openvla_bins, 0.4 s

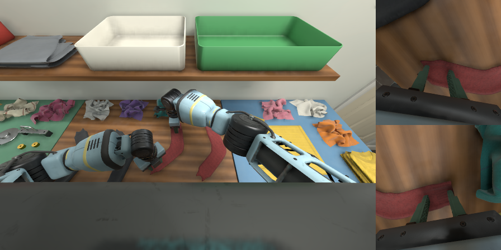R -63 14 690, 1 58 82, -5 -82 58, 41. L -147 179 571, 0 58 81, 73 -56 40, 41. Base. Head 0 54. Camera 1363, 0 -58 -81

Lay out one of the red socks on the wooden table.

128 128 127 128 128 128 84 128 127 127 129 128 128 84 128 128 128 128 128
